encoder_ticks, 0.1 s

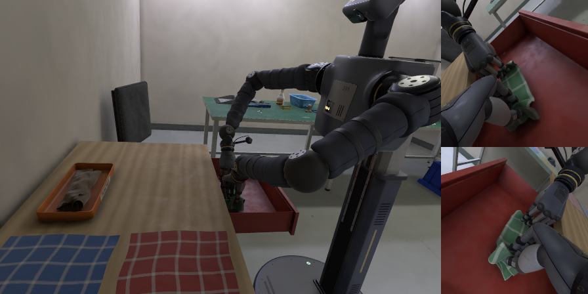R joints 74 58 -122 100 -55 26 96, 384 -225 725, 0 1 -100, 1 100 1, 2, tips 15 33 125, 23 48 125, 3 50 126, -13 47 122, -27 49 109. L joints 62 14 -105 88 69 -32 -12, 389 -101 725, 1 -1 -100, 1 100 -1, 2, tips 14 -34 125, 19 -51 126, 4 -49 126, -13 -48 122, -28 -48 110. Torso joints 698. Base. Camera 650 769 1279, -19 -91 -36, -98 17 9
2885,2711,658,3181,1417,2349,3142,2,15,33,125,23,48,125,3,50,126,-13,47,122,-27,49,109,2749,2210,849,3053,2832,1686,1906,2,14,-34,125,19,-51,126,4,-49,126,-13,-48,122,-28,-48,110,698,0,0,2048

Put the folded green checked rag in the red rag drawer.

2876,2707,662,3174,1421,2347,3135,0,17,56,117,20,38,120,4,43,123,-12,47,122,-27,49,109,2745,2207,848,3043,2836,1690,1898,0,16,-54,117,19,-39,121,5,-44,123,-13,-47,122,-28,-48,110,698,0,0,2048
